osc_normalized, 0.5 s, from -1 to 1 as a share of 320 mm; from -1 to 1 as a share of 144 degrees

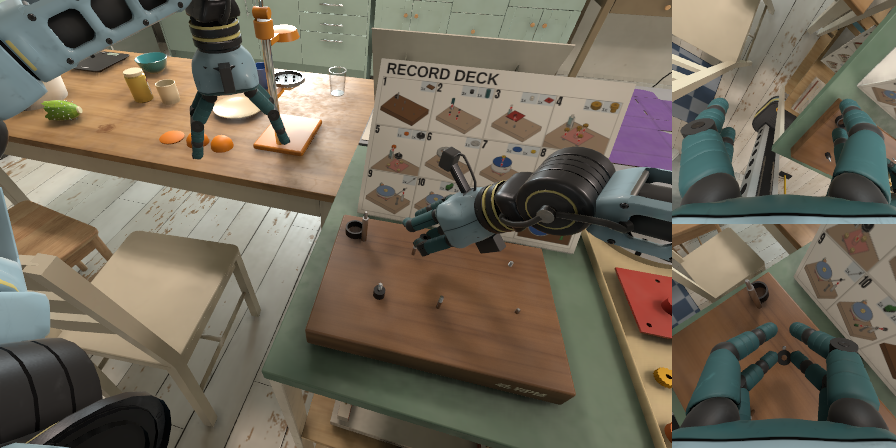R 507 78 113, 27 58 -77, 91 -42 0, 11, tips 19 -14 131, 19 13 131, -19 14 131, -19 -14 131. L 468 380 214, -1 0 -100, 71 -70 -1, 112, tips 19 66 131, 19 -66 131, -19 -66 131, -19 66 131. Base. Camera 126 38 493, 62 31 -72, 45 -89 0

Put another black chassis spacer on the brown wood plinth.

[0.020, 0.037, -0.045, 0.003, -0.006, 0.000, 0.79, 0.000, 0.000, 0.000, 0.000, 0.000, 0.000, 0.000, -0.003, -0.003, 0.000, 0.004, -0.003, 0.000, 0.000, 0.000, 0.000, 0.000, 0.000, -1.00, 0.000, 0.000, 0.000, 0.000, 0.000, 0.000, 0.000, 0.000, 0.000, 0.000, 0.000, 0.000, 0.000, 0.000, 0.000]
